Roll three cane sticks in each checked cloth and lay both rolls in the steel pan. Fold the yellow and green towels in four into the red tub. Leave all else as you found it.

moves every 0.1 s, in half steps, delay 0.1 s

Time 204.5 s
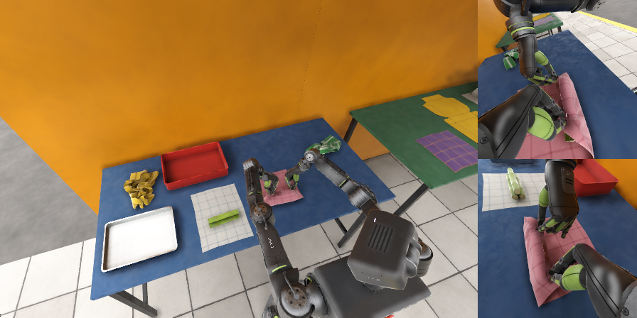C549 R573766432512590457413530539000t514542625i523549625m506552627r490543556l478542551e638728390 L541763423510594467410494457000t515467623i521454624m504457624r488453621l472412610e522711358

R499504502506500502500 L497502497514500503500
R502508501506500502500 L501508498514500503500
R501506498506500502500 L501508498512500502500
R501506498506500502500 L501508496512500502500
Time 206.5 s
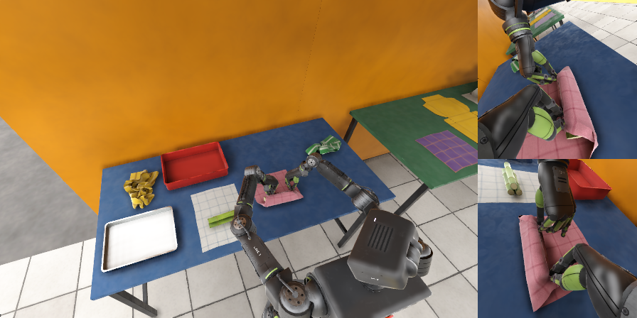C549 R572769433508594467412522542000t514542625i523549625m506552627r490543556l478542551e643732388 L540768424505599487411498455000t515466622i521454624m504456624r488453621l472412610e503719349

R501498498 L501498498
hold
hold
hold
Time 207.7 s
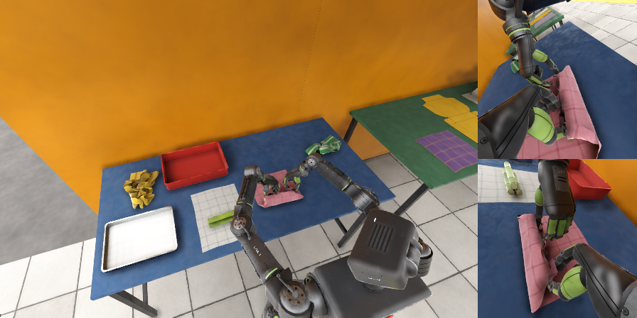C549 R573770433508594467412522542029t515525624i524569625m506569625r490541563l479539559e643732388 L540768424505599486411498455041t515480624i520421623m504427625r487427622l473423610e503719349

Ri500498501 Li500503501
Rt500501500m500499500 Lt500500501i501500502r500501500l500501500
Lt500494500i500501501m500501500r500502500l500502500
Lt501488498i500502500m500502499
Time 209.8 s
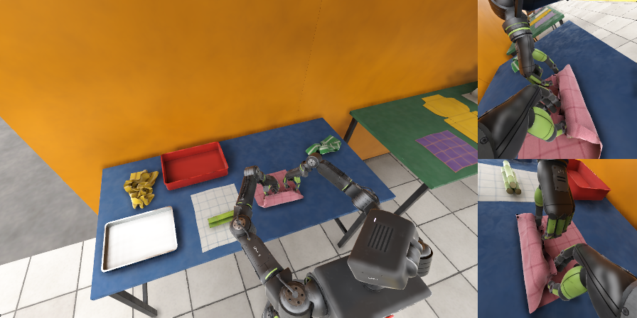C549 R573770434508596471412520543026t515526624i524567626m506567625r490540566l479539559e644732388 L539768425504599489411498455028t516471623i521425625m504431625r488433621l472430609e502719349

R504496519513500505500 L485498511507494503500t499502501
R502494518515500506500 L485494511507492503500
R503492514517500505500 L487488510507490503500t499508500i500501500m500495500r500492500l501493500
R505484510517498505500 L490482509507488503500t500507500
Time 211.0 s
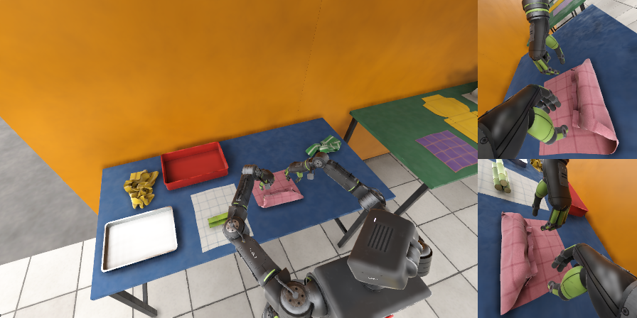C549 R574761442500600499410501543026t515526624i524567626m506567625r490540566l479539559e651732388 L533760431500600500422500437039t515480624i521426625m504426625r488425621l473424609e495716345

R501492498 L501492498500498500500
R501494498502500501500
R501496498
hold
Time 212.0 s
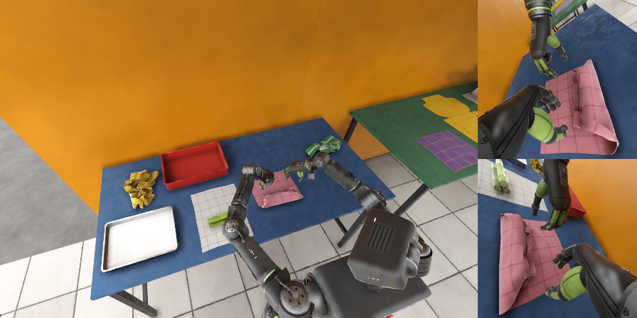C549 R574760442500600500410500543061t515509626i523588628m506582628r490540588l480536570e652732388 L533759431500600500423500437039t515480624i521426625m504426625r488425621l473424609e495715345

Ri498512497m498519498r498555523l491564524
Rm499510498r502536503l495545503
Ri500503499r502515498l499522493
Rl500508496
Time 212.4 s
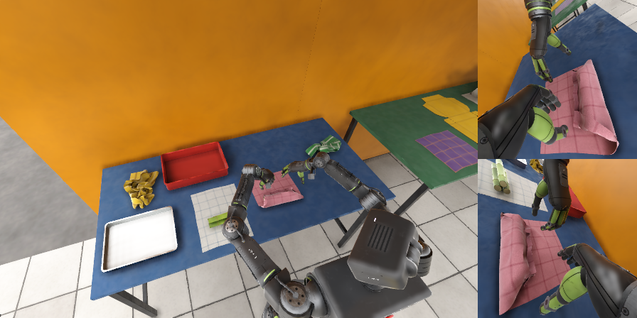C549 R574760442500600500410500543096t515488623i521605624m504606626r487602623l471598606e652732388 L533759431500600500423500437039t515480624i521426625m504426625r488425621l473424609e495715345

Rl500505497 B505500500
Rr500501500 B515500500
B527500500
B537501500
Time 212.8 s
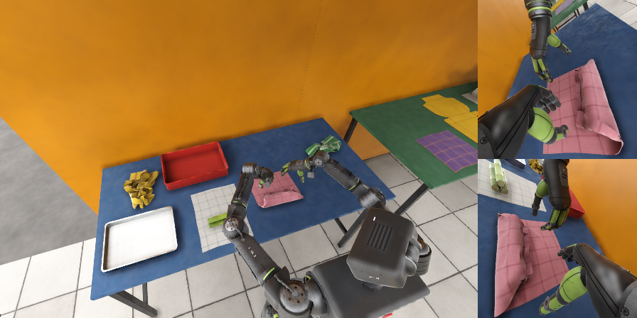C549 R572759447500600501410499543096t515488623i521606624m504607625r488607621l472602603e650732393 L531758435500600500423500437039t515480624i521426625m504426625r488425621l473424609e493715351

L498504506 B543501500
B543501500
B538500500
B528500500
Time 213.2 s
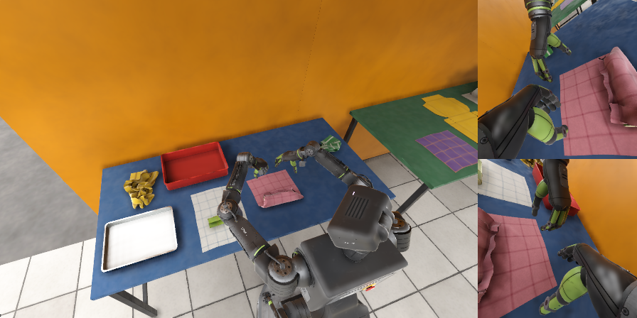C549 R566761466500600500410500543096t515488623i521606624m504607625r488607622l472602604e644732410 L525760454500600499423500437039t515480624i521426625m504426625r488425621l473424609e487715368

B515500500
hold
hold
hold
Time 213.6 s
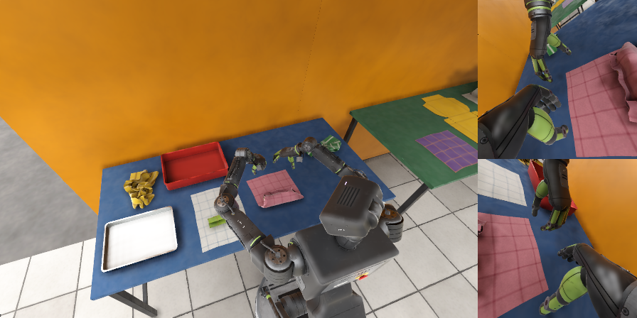C549 R565759468500600501410500543096t515488623i521606624m504607625r488607622l472602604e644732414 L524759457500600500423500437039t515480624i521426625m504426625r488425621l473424609e485715371

hold
hold
hold
hold
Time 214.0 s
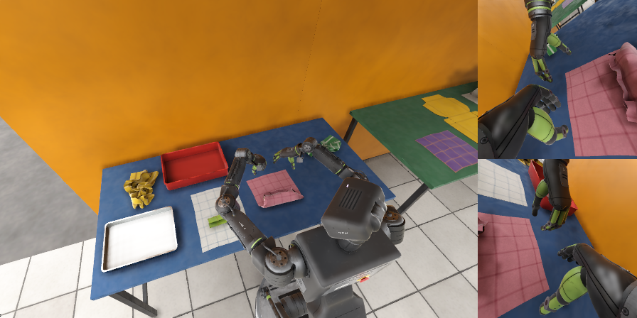C549 R565760469500600500410500543096t515488623i521606624m504607625r488607622l472602604e643732414 L524759457500600500423500437039t515480624i521426625m504426625r488425621l473424609e486715372

hold
hold
hold
R499500497500494500500t500514501i500486501m500490500r500490500l500491504 L498500495500502500500t500504500i500497500m500496500r500497500l500497500
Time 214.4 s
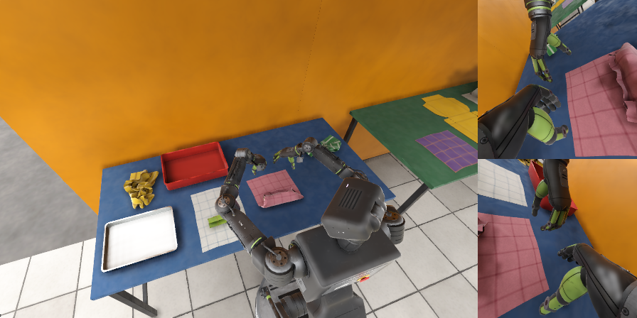C549 R565760469500600501410500543096t515488623i521606624m504607625r488607622l472602604e643732414 L524759457500600500423500437039t515480624i521426625m504426625r488425621l473424609e486715372

R497502497500486500500t500516501i500484501m500487500r500488500l500489505 L497504492500504500500
R497504497500478500500t500515501i500486501m500488500r500488500l500489505 L494506489500508500500t500503500m500497500
R498506495500472500500t500512500i500488500m500488500r500488500l500487501 L492506486500510500500
R498508495502470501500t500513500i500488500m500488500r500488500l500490500 L491508486500510500500
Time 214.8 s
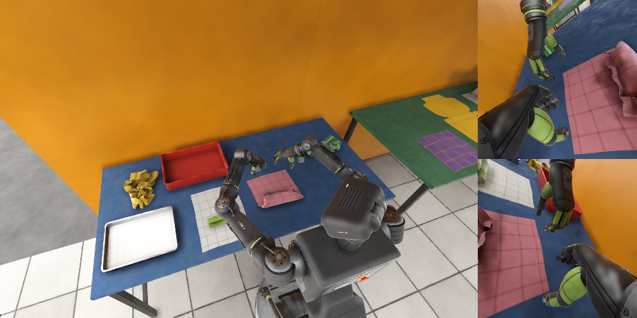C549 R564761468500600500405500532073t515504624i521590625m504594625r488594622l473589609e642732414 L523760456500600500420500440046t515483624i521423625m504423625r488422621l472421609e486716371

R498510495502468501500t500511500i500489500m500488500r500488500l500497499 L491508486501510498500
R498508495500468500500t500504500i500495500m500489500r500490500l500499500 L490508487501510498500
R496508494500470500500t500503500i500497500m500495500r500495500l500499500 L490508487500512500500
R496508494500470500500t500499500i500499500m500501500r500496500 L491510486500512500500
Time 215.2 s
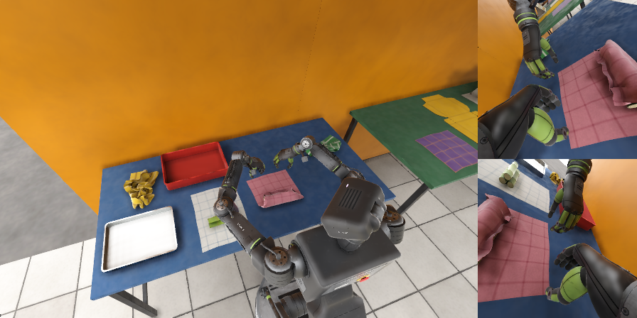C549 R564764468500600500400500506049t515514624i521578625m504579625r488580622l473581609e637730415 L521763453501600500415501448046t515483624i521423625m504423625r488422621l472421609e484718370

R498508495500470500500t501507500i500495500m500500499 L491508486500510500500
R498506495500474500500t500501500i500499500m500498500 L492506486500508500500
R498506493500478500500t500506499i500497499 L494506489502508501500
R500502496500484500500t500498500i500502500 L495504492500506500500
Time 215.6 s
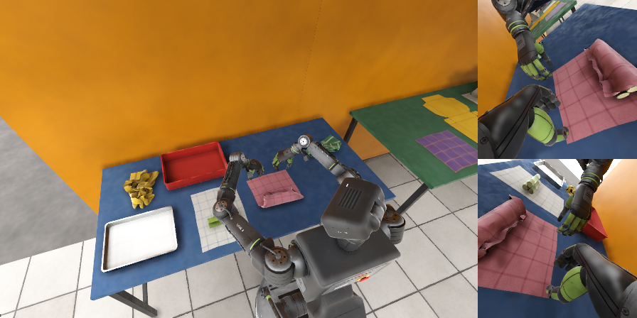C549 R563766467500600500401500486044t515518624i521575625m504578625r488578622l473580609e632728416 L519765451501600501411501454046t515483624i521423625m504423625r488422621l472421609e483719369

R501502496500488500500 L497502492500504500500
R501500498
Rt500499500
hold
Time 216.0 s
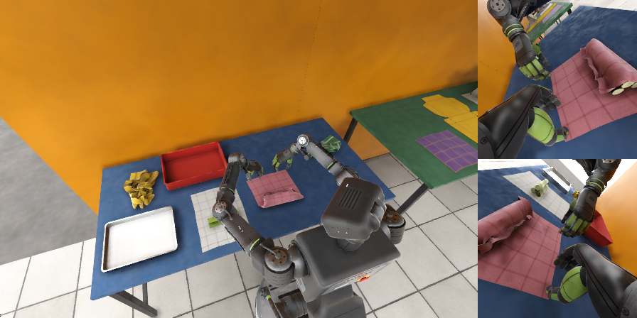C549 R563766467500600500402500480045t515516624i521577625m504577625r488578622l473580609e630727416 L518766450501600501410501455046t515483624i521423625m504423625r488422621l472421609e483720368

hold
R501508496 L502508501
R500520494 L501518503
R500526494 L501524503
R500524496 L501522503
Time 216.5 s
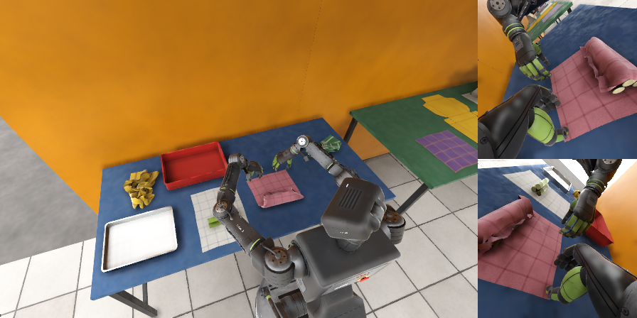C549 R563768466500600500402500480045t515517624i521577625m504577625r488578622l473580609e630729416 L518768450501600500411501455046t515483624i521423625m504423625r488422621l472421609e484721369

R500522496 L503522503
R500522496 L503520503
R501514496 L500512500
L501502498
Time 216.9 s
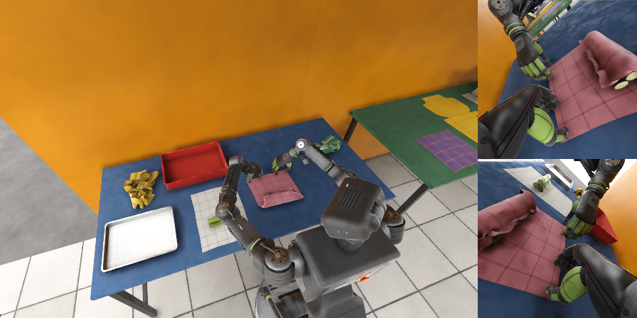C549 R562775466500600500402500480045t515517624i521577625m504577625r488578622l473580609e630731415 L518774452501600500410501455046t515483624i521423625m504423625r488422621l472421609e486723370

hold
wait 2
L501498498
R501500498 L501500498
R501502498 L501502498
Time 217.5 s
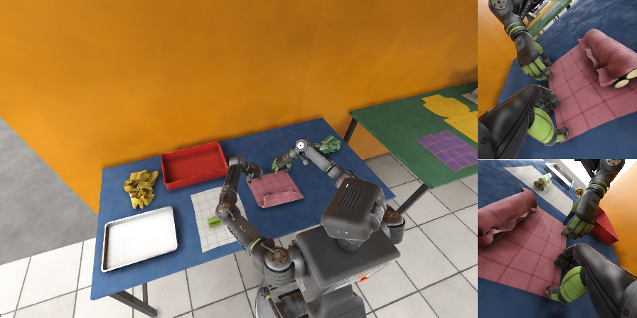C549 R563775466500600500402500480045t515517624i521577625m504577625r488578622l473580609e630731415 L518774452501600500411501455046t515483624i521423625m504423625r488422621l472421609e486723370

R500504496 L501504498
R500504496
R501504496 L501502496
R501506498 L501504498
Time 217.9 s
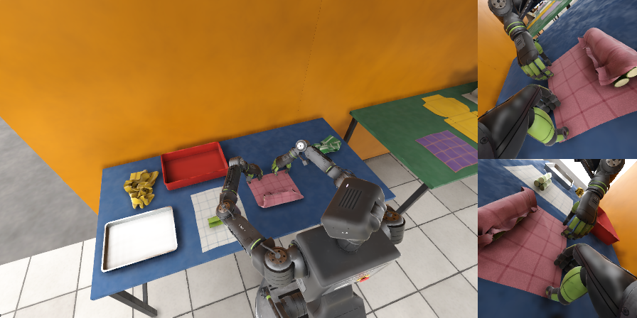C549 R562775466500600500402500480046t515516624i521577625m504577625r488578622l473580609e630732414 L518775452501600501411501455046t515483624i521423625m504423625r488422621l472421609e487724370

hold
hold
Rt500505500i500495500m500495500r500495500l500495500 Lt500495500i500504500m500505500r500505500l500505500
R499504497 L503504499
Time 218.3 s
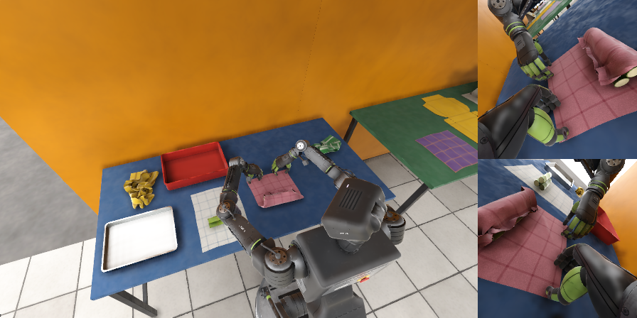C549 R562775466500600500402500481046t515516624i521577625m504577625r488578622l473580609e629732414 L518775452501600501411501455046t515484624i521423625m504423625r488422621l472421609e487724370

R495504496i500495500r500495500l500495500 L506504500i500504500
R493506495t500505500i500495500m500495500r500495500l500495500 L506504500t500495500i500504500m500505500r500505500l500505500
R493506495i500495500m500495500r500495500l500495500 L506504500i500504500m500505500r500505500l500505500
R493504495t500505500i500495500m500495500r500495500l500495500 L508504501i500504500m500505500l500505500
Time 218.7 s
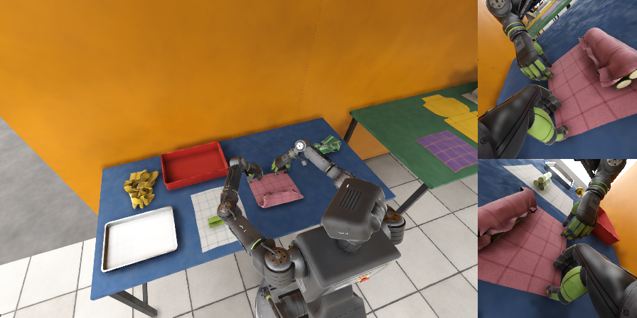C549 R561775466500600500402500481038t515518624i521570625m504571625r488571622l472573609e629731414 L519775452500600501411501455037t515480624i521428625m504429625r488429621l472427609e488724370

R493504495t500505500i500495500m500495500r500495500l500495500 L508504501t500495500i500504500m500505500r500505500l500505500
R493504495t500506500i500495500m500495500r500495500l500495500 L508504501i500504500m500505500r500504500l500505500
R493506495t500506500i500494500m500495500r500495500l500495500 L508504501t501495500i500504500m500505500r500504500l500505500
R491506495t501506500i500494500m500495500r500495500l500495500 L508504501t501494500i500504500m500505500r500505500l500506500
